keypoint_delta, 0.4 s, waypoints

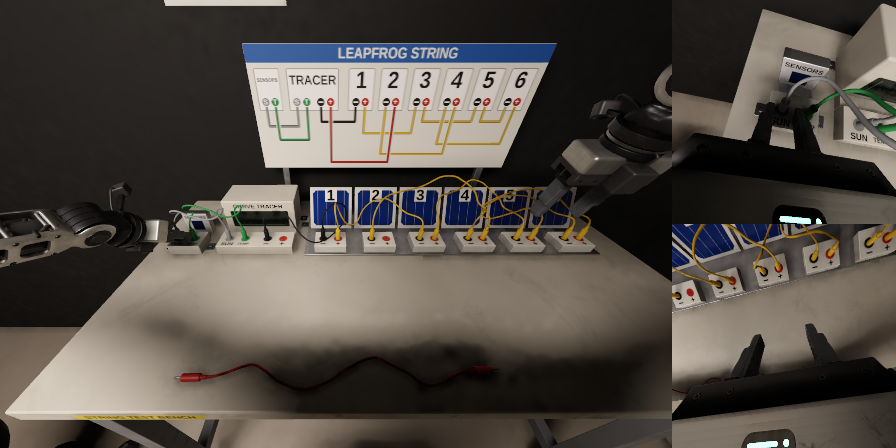R 389 222 341, 0 97 26, 100 0 0, 59. L -419 381 460, 0 69 72, 100 0 0, 26. Base. Head 0 37. Camera 439, 0 60 80, 100 0 0

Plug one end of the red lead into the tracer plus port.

R500500500 L545430445494546444490526470 B500500500
